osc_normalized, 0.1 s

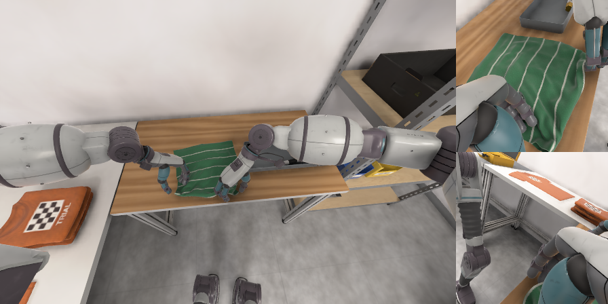R 415 15 829, -19 -3 -98, -56 82 8, 48, tips 22 24 153, 30 93 155, 6 92 155. L 415 247 833, -43 -8 -90, -79 51 33, 48, tips 21 -23 153, 30 -92 154, 6 -91 153. Camera 186 9 1433, 57 7 -82, 13 -99 0

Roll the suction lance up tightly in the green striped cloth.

[0.000, 0.000, 0.000, 0.000, 0.000, 0.000, 0.19, 0.000, 0.000, 0.000, 0.000, 0.000, 0.000, 0.000, 0.000, 0.000, -0.008, 0.004, 0.004, 0.000, 0.000, 0.000, 0.13, 0.000, 0.000, 0.000, 0.000, 0.000, 0.000, 0.000, 0.000, 0.000]
